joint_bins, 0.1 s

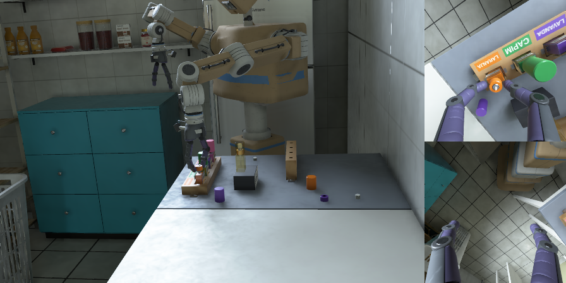R joints 132 42 -104 127 -84 32 83, 308 -269 271, 0 0 -100, 0 100 0, 126, tips 0 -74 146, 0 74 147. L joints 92 7 -133 21 -72 40 129, 532 329 86, -1 0 -100, -94 -33 1, 29, tips 0 23 146, 0 -22 147. Torso joints 528. Base. Camera 1321 1584 581, -54 -80 -27, -81 58 -7

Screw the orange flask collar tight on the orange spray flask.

128 128 128 128 128 128 128 255 128 128 128 128 128 128 125 125 130 118 123 128 155 59 128 128 128 128 128 128 128 128 128 128
